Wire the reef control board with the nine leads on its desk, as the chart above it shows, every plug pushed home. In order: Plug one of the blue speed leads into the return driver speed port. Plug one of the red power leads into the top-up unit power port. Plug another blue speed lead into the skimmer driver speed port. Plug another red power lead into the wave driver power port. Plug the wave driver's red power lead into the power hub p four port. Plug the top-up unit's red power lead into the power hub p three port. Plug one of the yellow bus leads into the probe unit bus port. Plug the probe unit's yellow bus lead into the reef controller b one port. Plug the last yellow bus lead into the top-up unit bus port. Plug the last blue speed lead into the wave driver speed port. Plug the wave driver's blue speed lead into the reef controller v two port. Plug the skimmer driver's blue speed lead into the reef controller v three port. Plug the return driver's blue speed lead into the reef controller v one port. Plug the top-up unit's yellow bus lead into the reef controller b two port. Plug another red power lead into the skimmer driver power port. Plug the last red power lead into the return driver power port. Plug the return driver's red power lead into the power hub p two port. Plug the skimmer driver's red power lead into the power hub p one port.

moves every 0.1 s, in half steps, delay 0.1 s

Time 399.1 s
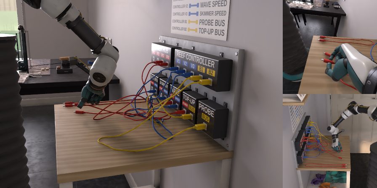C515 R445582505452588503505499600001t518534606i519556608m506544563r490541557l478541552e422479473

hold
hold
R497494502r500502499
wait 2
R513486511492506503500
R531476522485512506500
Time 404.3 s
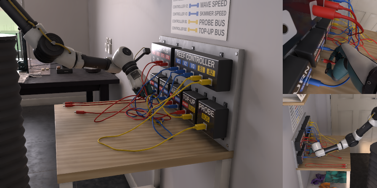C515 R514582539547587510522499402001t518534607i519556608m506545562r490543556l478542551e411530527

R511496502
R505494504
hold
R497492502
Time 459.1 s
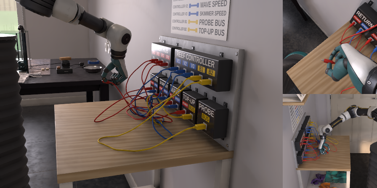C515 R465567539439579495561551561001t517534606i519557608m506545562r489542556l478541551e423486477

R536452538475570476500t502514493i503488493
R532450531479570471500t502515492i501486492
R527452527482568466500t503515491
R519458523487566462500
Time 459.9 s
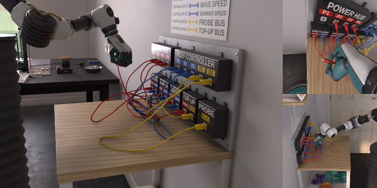C515 R478550553485598516592520465001t517535606i519556607m506545562r489542556l478541551e416512488

R509474509507568465500
R518476511509568469500
R529478513510566473500
R537478517508560477500
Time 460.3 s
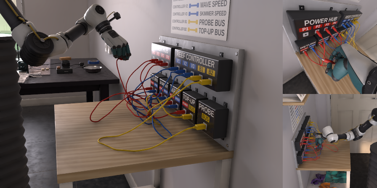C515 R482544555518596520568502427001t517535606i519556607m506545562r489542556l478541551e407529507

R543478521506552481500
R544476523505544484500
R547480523505540484500t502513493i502488493
R554500527505532486500t502511494i502490494r500501499
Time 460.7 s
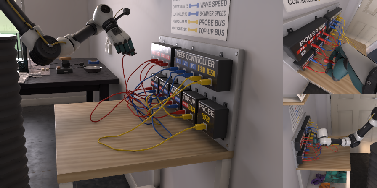C515 R491540558538591515537499407001t517535606i519556607m506545562r489542556l478541551e408532527

R560522528505524489500t501509495i501491495
R552536524502514493500t501508496i500493496
R536536516t501510495i500491495
R516522505t502511494i502490494
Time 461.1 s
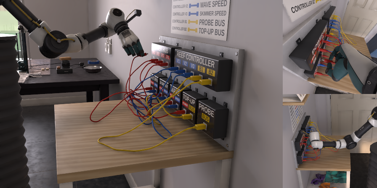C515 R502542563547588510520500402001t517535606i519556607m506545562r490543556l478541551e412527541

R503506500t502513493i502488493
R496498498t502512494i501489494
Rt502507497i499494497
hold
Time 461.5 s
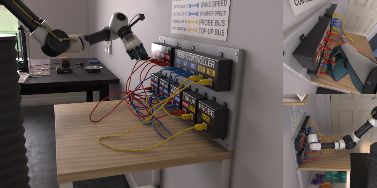C515 R506546564548587509519500402001t517535606i520556607m506545562r490543556l478541551e412526543

hold
Ri500494497
R496496498
R498496497
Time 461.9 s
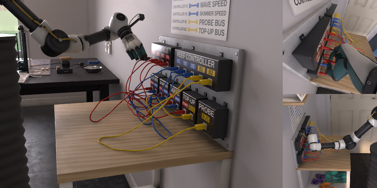C515 R506547564548587509519500402001t517534606i520556608m506545562r490543556l478541551e412526543

hold
R497496500
hold
hold
R502498503
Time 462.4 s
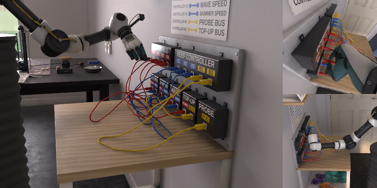C515 R506547564548587509519500402001t518534606i519556608m506545562r490543556l478541551e412526542

R508500504500498500500
R509498506
R508496504
R505494504
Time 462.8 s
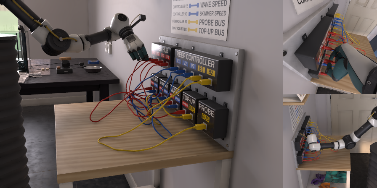C515 R508547565547588510520500402001t518534606i519556608m506545562r490543556l478541551e413526544

hold
R498494501
R498494501
R498492501
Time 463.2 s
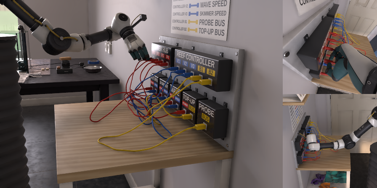C515 R508547565547588510520500402001t518534606i519557608m506545562r490543556l478541551e414525544

Rt501508496i501492496
R500492503t501510495i501491495
Rt501511494i502489494
R500494503t502513493i503488493
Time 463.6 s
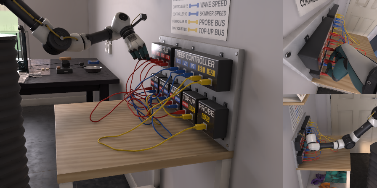C515 R509546565547588510520500402001t517535606i518557608m506545562r490543556l478541551e414525545

R501496502t502514492i503487491
R502494503t502515492i503486491
hold
R502492503
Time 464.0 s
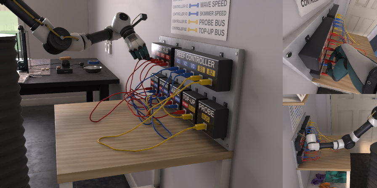C515 R509546565547588510520500402001t517535606i519557608m506545562r490543556l478541551e414524545

hold
hold
R501494502
hold
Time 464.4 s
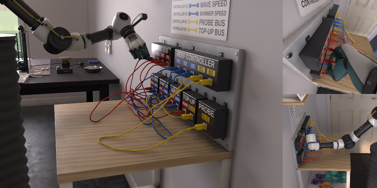C515 R509546565547588510520500402001t516535606i519557608m506545562r490543556l478541551e414524545

hold
R505494504t503517490i503483489
R509492506t505523484i505478483
R513492508t505524483i505477482
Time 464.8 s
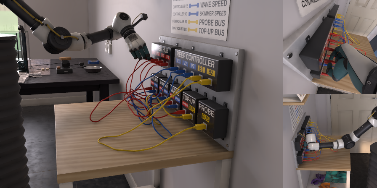C515 R509546565547588510520500402001t516535606i519557608m506545562r490543556l478541551e414524545

R514494509t505525483i505476482
R519494509
R519494509
R516494508
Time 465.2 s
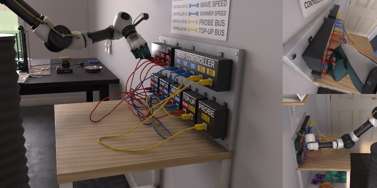C515 R511546566547588510520500402000t515536606i519557608m506545562r490543556l478541551e415522547

R509494506t507524483i506476480
R504494502
R497496500
R497496500
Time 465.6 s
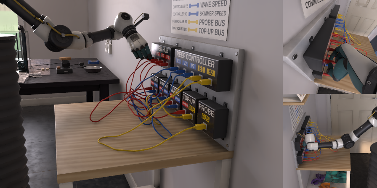C515 R511546566547588510520500402000t515536606i518557608m506545562r490543556l478541551e416522547

Ri506476482
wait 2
Rt503514492i503486492
R498496501t500500499i500499500
Rt500498500i500502500
Rt500496500i500504500
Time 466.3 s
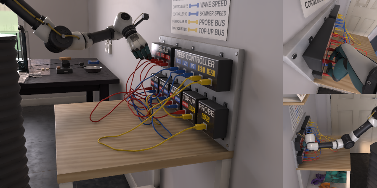C515 R511546566547588510520500402001t515535606i518557608m506545562r490543556l478541551e415523546

Rt500492500i499509499m500499503r500499502l500499502
Rt501492501i499509499m500498507r501496503l501497503
Rt502497500i499505499m500498507r500499505l501498505
Rm500500506r500499503
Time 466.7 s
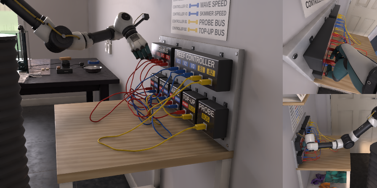C515 R511546566547588510520500402012t515527606i518566608m506544566r490541558l478540553e415523547

R489484495i500499500m500501505r500501505
R478466494l500500502
R458450486497498500500m500500502r500501503
R437446479496498501500m500500501r500500502l500500502
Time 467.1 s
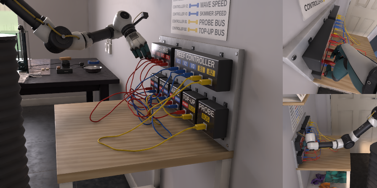C515 R510543566547587510520500402013t517528606i517567607m506544573r490541563l479539557e415523546

R427464471488496504500
R432496465480496510500r500499501l501500502
R441522464471494514500r500499501
R446532463467492516500
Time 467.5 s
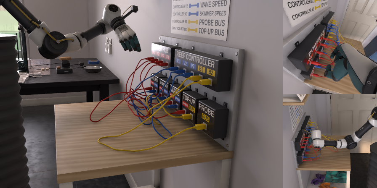C515 R497537560545589504523493403012t517528606i517567608m506543574r490541565l479539559e411529539

R451528467471492514500
R461518474478496511500
R474508484486498505500
hold
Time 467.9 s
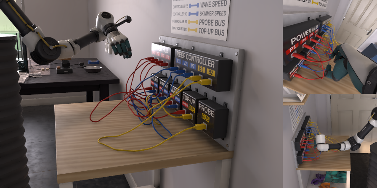C515 R487543553536592488529477407012t517528606i517567608m506543574r490540566l479539560e405534534

R494500499498500501500
hold
hold
R504496475
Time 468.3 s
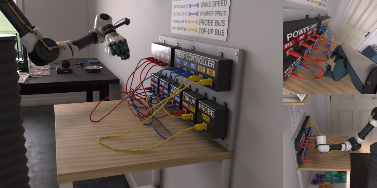C515 R486544552535592486529475408012t517528606i517567608m506543574r490540566l479539560e404534534

R509496444500500497500
R516498414
R522496397
R531494393
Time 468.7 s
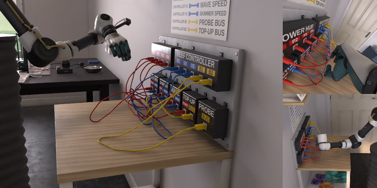C515 R488544542536592486529475408012t517528606i517567608m506543574r490540566l479539560e406533522

R535494398
R531496420501502502500
R520494446
R508494474
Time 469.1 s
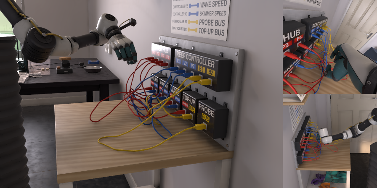C515 R494544524536592486529475408012t517528606i517567608m506543574r490540566l479539560e412523499

hold
hold
hold
hold
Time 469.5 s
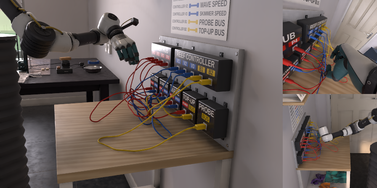C515 R496544519536592487528476407012t517528606i517567608m506543574r490540566l479539560e413519494

hold
R484500522502494499500t500496500i500503500
R467504546505488496500
R446506569509482496500
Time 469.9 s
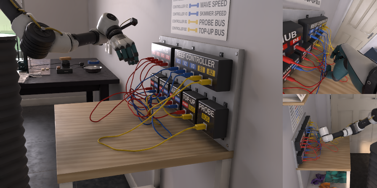C515 R494545521536592488531476408015t517526606i517568608m506544574r490540566l479539560e413520494

R435504580514480495500
R424500583515478497500
R422496579515480497500
R417492576518480497500
